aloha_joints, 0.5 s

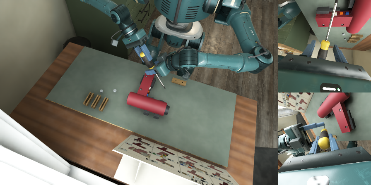R joints 101 54 -93 123 -81 46 88, 420 -53 208, 24 67 -70, -22 -67 -71, 28. L joints 83 30 -76 95 -66 71 -47, 433 -17 176, -20 -63 -75, 95 -31 1, 60. Torso joints 346. Base. Camera 973 99 839, -51 -16 -85, -36 93 3
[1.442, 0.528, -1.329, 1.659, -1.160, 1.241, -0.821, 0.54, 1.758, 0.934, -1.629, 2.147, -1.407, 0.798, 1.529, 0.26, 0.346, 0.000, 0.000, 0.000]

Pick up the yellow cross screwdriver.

[1.533, 0.580, -1.278, 1.559, -1.035, 1.407, -0.750, 0.54, 1.761, 0.924, -1.621, 2.139, -1.400, 0.823, 1.432, 0.17, 0.346, 0.000, 0.000, 0.001]
